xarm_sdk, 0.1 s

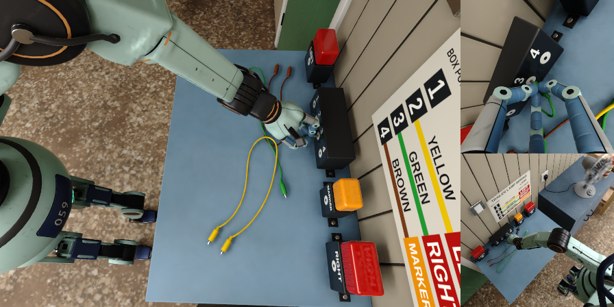R 687 205 47, 74 0 -67, -67 -1 -74, 3, tips 0 -7 143, 10 4 145, -11 3 145. Base. Camera 491 -103 628, -1 39 -92, 100 4 0
arm.set_servo_cartesian([686.9, 205.1, 47.0, -131.9, -0.7, -89.5])
arm.set_gripper_position(20)
arm.move_thumb(0.0, -7.1, 143.1)
arm.move_index(10.4, 3.6, 145.0)
arm.move_middle(-10.5, 3.3, 144.6)
base.move(0.0, 0.0, 0.0)

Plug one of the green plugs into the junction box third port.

arm.set_servo_cartesian([687.3, 204.4, 47.7, -133.6, -1.0, -89.4])
arm.set_gripper_position(0)
arm.move_thumb(0.0, -5.8, 142.4)
arm.move_index(1.3, 1.3, 140.7)
arm.move_middle(-2.2, 1.5, 140.1)
